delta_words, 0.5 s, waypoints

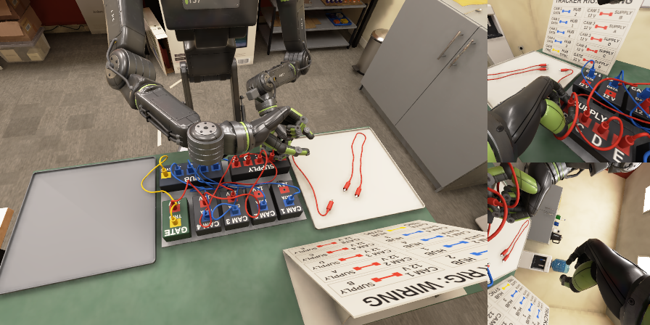R 156 383 319, 92 31 -25, 33 -22 92, 13, tips 15 27 124, 15 67 125, 6 43 74, -10 41 66, -22 39 59. L 115 568 404, -22 78 -59, -90 8 44, 2, tips 23 -33 108, 19 -55 109, 6 -45 63, -10 -43 56, -22 -42 51. Base. Camera 625, 4 82 56, 100 -5 0

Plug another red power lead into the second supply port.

R right 0 tipaway 0 close 1t500500500i500500500m500500500r500500500l500500500 L left 1 down 5 away 1 tipnear 4 cw 1 tipright 2 close 1t499472478i507528475m500501501r500500500l500500500 B500500500
